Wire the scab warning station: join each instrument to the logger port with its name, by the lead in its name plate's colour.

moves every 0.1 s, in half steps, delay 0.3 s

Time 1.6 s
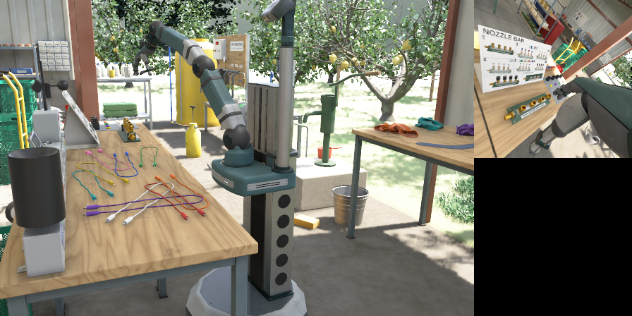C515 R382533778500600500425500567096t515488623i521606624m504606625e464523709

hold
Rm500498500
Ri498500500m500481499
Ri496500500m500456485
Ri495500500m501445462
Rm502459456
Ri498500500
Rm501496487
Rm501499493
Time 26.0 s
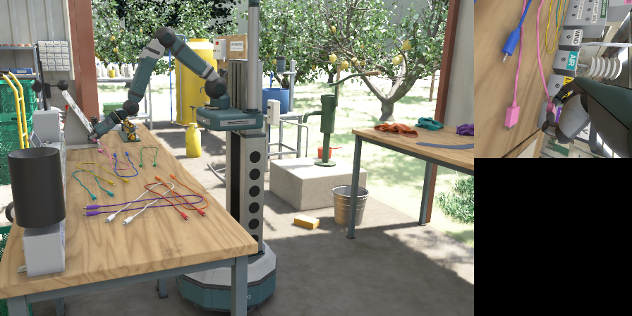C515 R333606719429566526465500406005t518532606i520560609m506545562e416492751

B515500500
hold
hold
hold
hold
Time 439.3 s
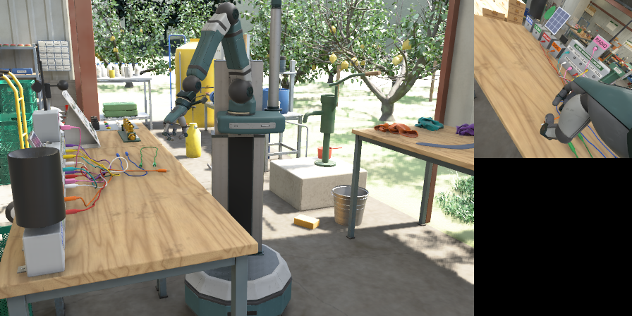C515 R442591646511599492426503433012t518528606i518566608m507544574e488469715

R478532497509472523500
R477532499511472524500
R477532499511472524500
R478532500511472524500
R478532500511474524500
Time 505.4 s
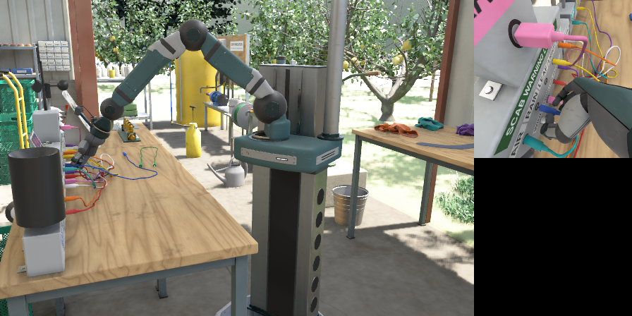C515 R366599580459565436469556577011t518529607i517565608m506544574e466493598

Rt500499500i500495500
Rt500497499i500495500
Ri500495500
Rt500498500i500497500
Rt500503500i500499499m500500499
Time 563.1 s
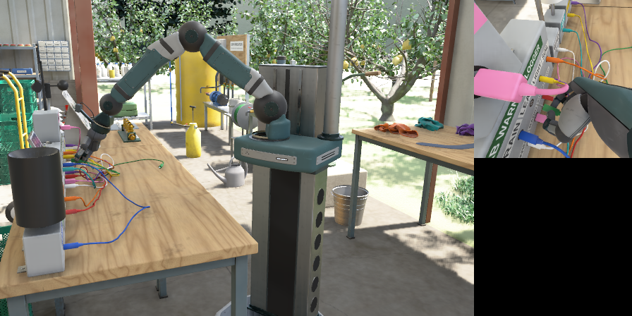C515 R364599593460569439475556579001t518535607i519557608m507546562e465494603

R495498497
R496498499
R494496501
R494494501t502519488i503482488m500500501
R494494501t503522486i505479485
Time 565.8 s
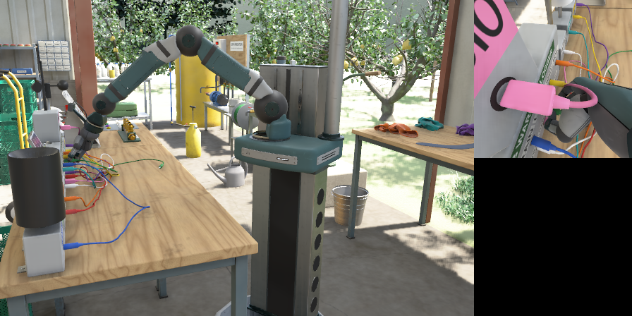C515 R359598591460569439475556579000t516537607i518558609m507546562e462497602

hold
Rt507530475i508470473
hold
R478494490
hold
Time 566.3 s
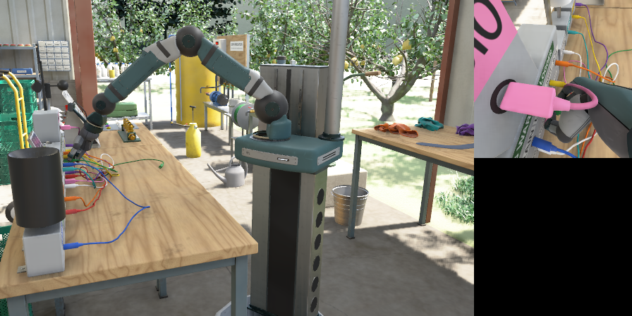C515 R358598592459568439475556579000t516536607i518557610m507546562e462498602

hold
R487496494502496501500t507531474i508470472
R495498497498500499500
R497500498494508498500
R498500496489518498500
R498500496487524498500
R497500493487524498500t508533472
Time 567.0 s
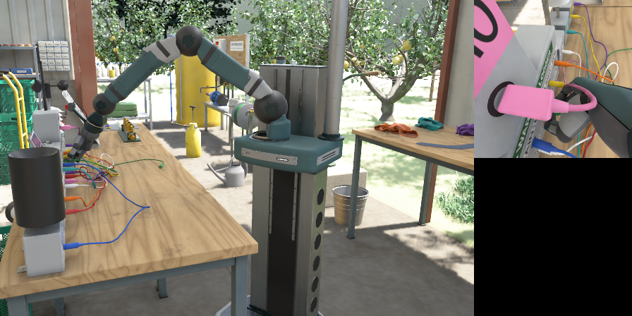C515 R358598592458568439477557579000t516536608i518556610m507546562e462497602

R496500495491516499500
R492500497
R491498496
R489498495500500500500
hold
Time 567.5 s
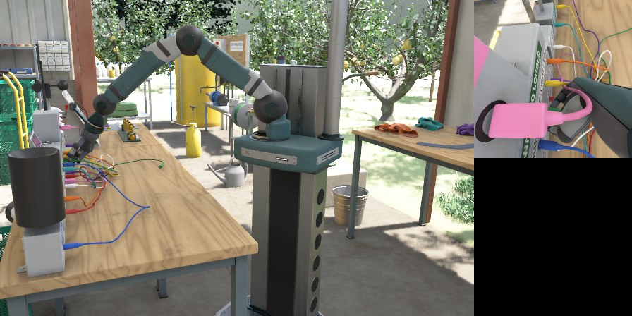C515 R358597592449563441490564576000t514536608i518557610m507546562e463497602

R488500497
hold
R489500498
hold
R488500500
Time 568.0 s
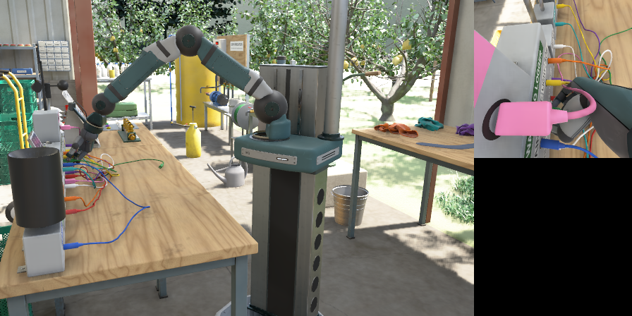C515 R358597591449563441490564576000t513537608i518558610m507546562e462497601

R491500499t509530474i508470474
R496500499t508524483i506475481m500499503
R500500500t505508493i502491492m500499506
Rt504495500i500504498m500499509
Rt504493499i500506498m500499505
R502498501t503492500i499506499m499500504
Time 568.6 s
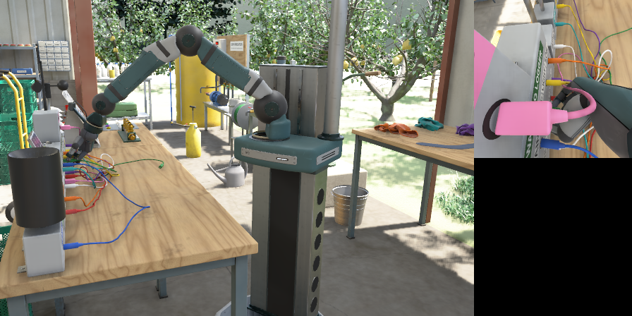C515 R358597591449562441490564576000t514537608i518558610m507545564e462497601

R507498504t501495500m499500504
R519488515500502500500t500499500i500501500m500500505
R535478527500504500500m500500505
R558470540500506500500
R578468546500508500500m500500501
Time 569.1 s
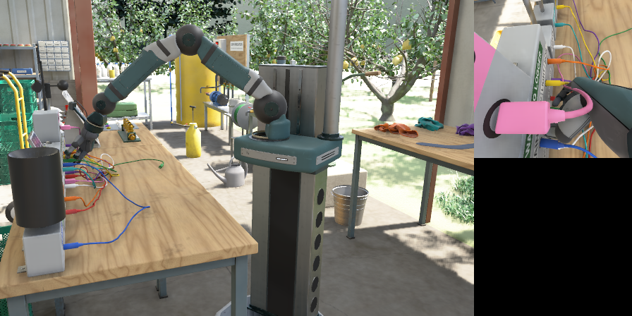C515 R358597591449563441490564576010t518529607i518565607m506544572e463496602

R592468546500508500500m500500499
R598468544501506498500t500498500i500501500
R598464544503504499500
R592456546506500499500
R585452548510494499500
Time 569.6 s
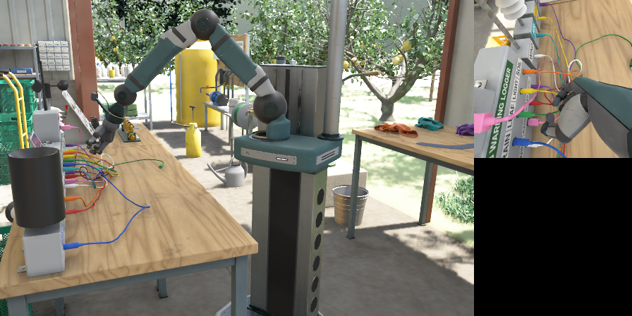C515 R376589601445562444494564577009t518530607i518564607m506544575e475484605

R575454549514486500500
R551466543519478500500
R524478537522470500500
R504490531524468499500
R493494529523468501500
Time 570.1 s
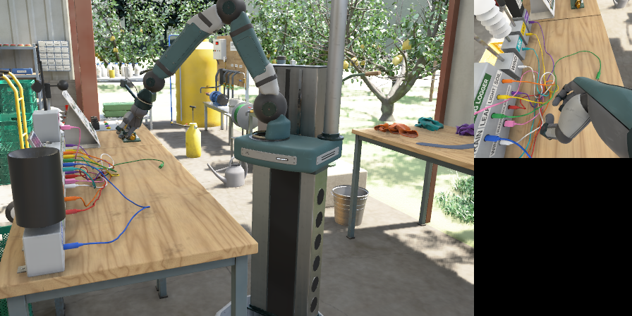C515 R398578613448566447490557581011t518528606i518565607m506544575e496472608

R491496528522468500500
R491498528522468500500
R494498527523470498500
R498498529523470501500
R501498532524470499500
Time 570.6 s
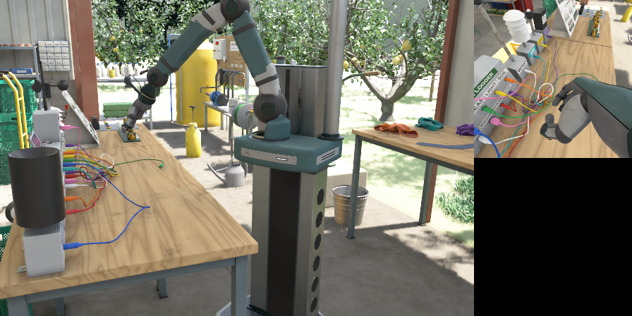C515 R399576621463577449466540585011t518528606i518565607m506544575e499471610

R503500533524470499500
R506500535524470499500
R509498534525470497500
R513498535525470497500
R515500536525472497500
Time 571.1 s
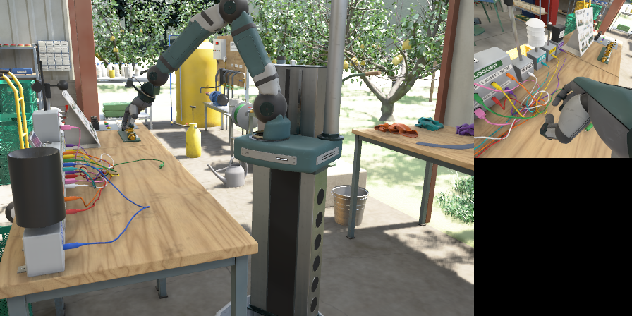C515 R399577629476587457444523580011t518528606i518565607m506544575e498471612

R518508538525472497500
R519516541527472496500
R519524541525472495500
R519532541528472494500
R520538542528472494500
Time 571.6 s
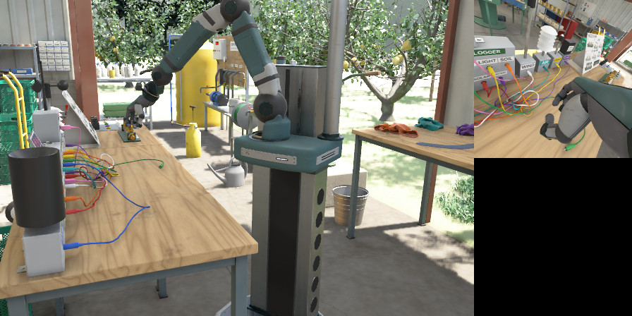C515 R403578639487596474425508566011t518528606i518565607m506544575e499471614

R522546543528472494500
R524552544526474493500
R527558544526474493500
R529562543529474492500
R535566542529474492500
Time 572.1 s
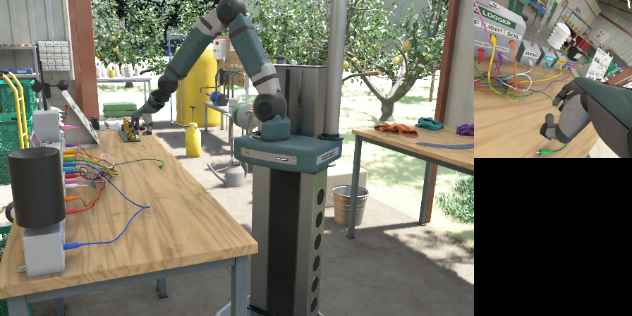C515 R408587650496600495411499546011t518528606i518565607m506544575e496473618

R536566540527474491500
R535562537527476491500
R533554533524478492500
R530544527522482493500
R526534522516486494500
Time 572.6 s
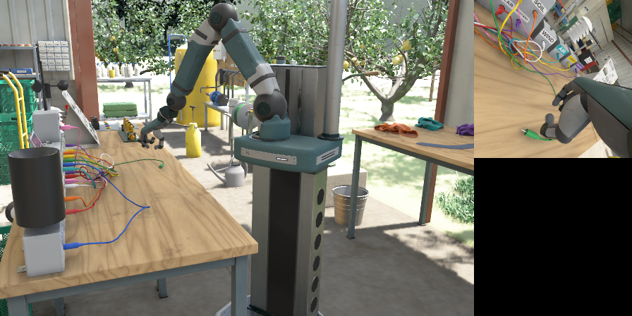C515 R416603661502598519403497524011t518528606i518565607m506544575e489478624

R521526516512490496500
R511514509507494497500
R505506503
hold
hold
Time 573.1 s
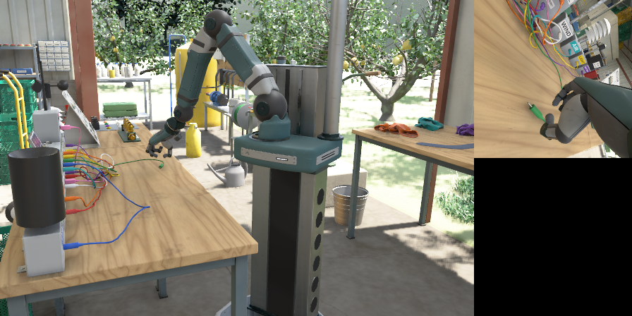C515 R423613667503594534401500510011t518528606i518565607m506544575e484483630

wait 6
R500516500
R497534501
R497542501
R497536501
R501528498
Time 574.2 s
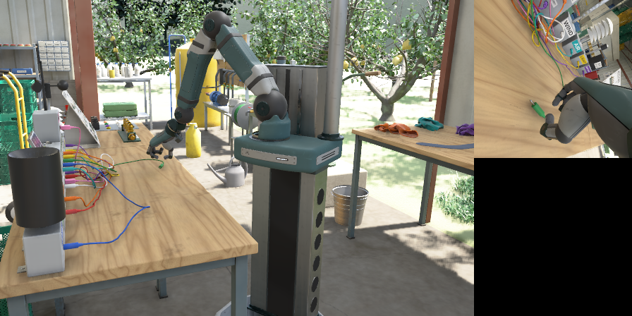C515 R423615667504594534401500510011t518528606i518565607m506544575e483484631

R501520498
R500512500
hold
Ri499501501
Rt500505500i500496501
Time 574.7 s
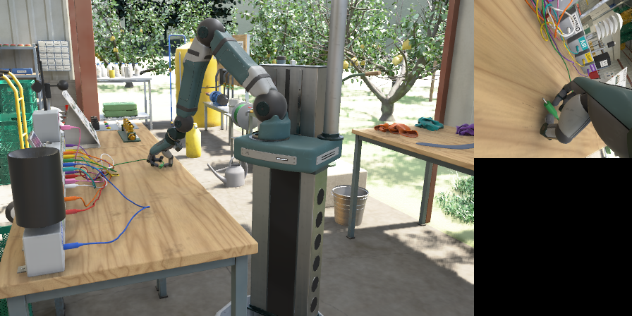C515 R423623667504594534401500510011t518528606i518565607m506544575e477490634

hold
Ri501495501
Ri501495500
Rt500502500i501495500
Rt500502500i500495500
Rt500499500i499500500
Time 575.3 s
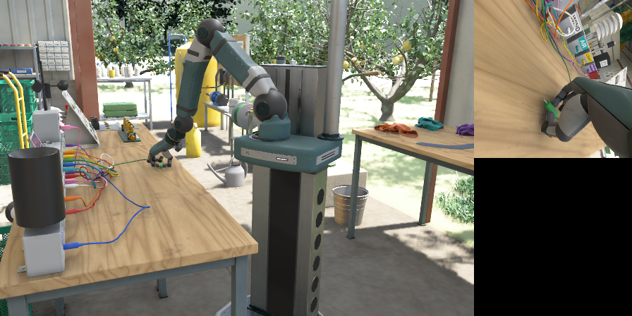C515 R422623667503594534401500510005t518532606i518562608m506543574e477490634

Rt500501499i500498499m500500498
Rt501503498i501497498m500500497
Rt501504498i501496498m500500497
R501502498497502501500t501505498i501495498m500500497
R500502500492510502500t500505498m500500497
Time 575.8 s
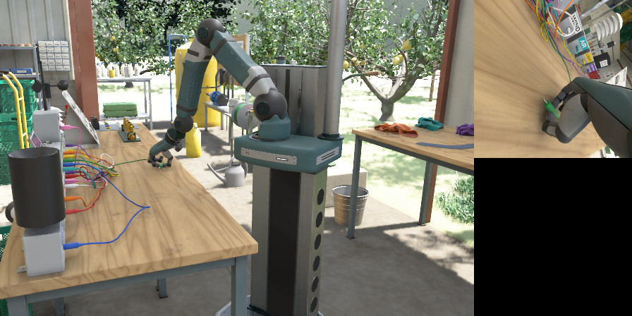C515 R423623667503594534401500510003t518533606i518558607m506544574e477490634

R502500501483520504500m500500497
R502500501478528505500m500500497
R501500503475532505500t500503499m500500497
R501500503477532506500t500501499i500497499m500500497
R501498503478532507500t500501500m500501498
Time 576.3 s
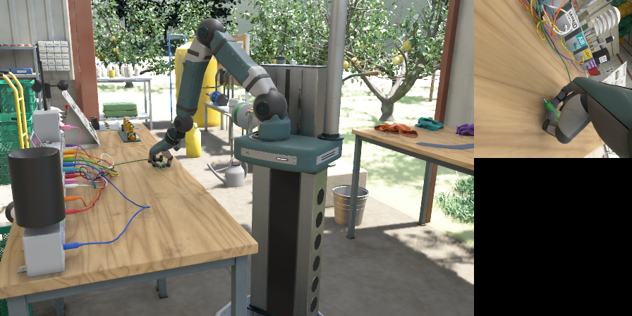C515 R423623667504596528401499517001t518534606i519557607m506544569e477490634

R502500501477532509500
R502500501479532510500m500500501
R503502499481532511500i500498499
R502500501481532514500
R502500501481532514500
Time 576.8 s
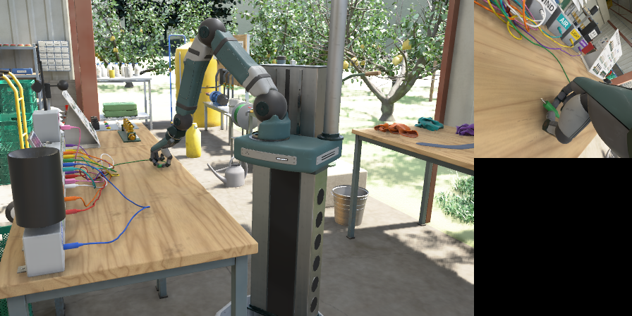C515 R423623667503600507410500544002t518534606i518557608m506544565e478489635

R502500501481532514500
R503502499482532517500
R503502499484532518500
R503502499485530519500
R502502501484530521500
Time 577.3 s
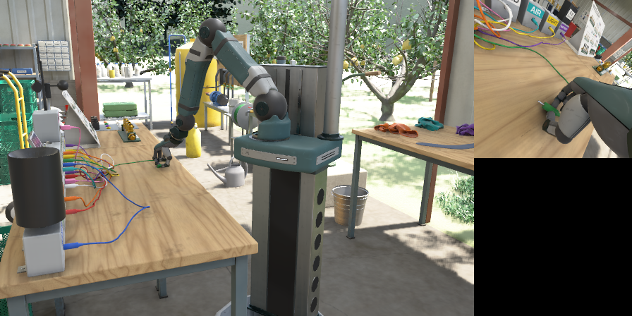C515 R423623666491599491426500568002t518534606i518558608m506544566e479490636

R502502501486530522500
R503502499485528523500
R501502498486528525500m500500501
R501502498487526527500
R503502499489526528500
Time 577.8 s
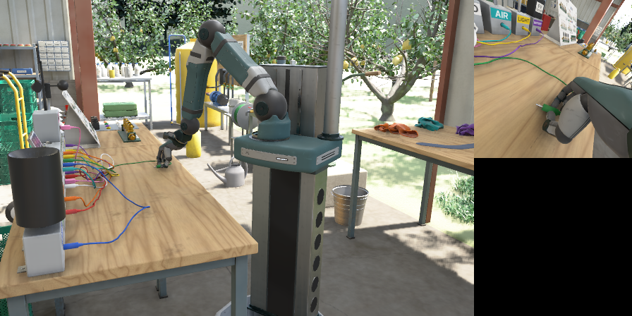C515 R422623666470594482447500585002t518534606i518558608m506544566e478491638

R502502501489524531500t500502499i500497499
R500502500489522531500i501496499m500500499
R500502500493518529500t500503498i501496498m500501498
R501502498495510518500t500504498i501496498m500500497
Rt500503498m500501498
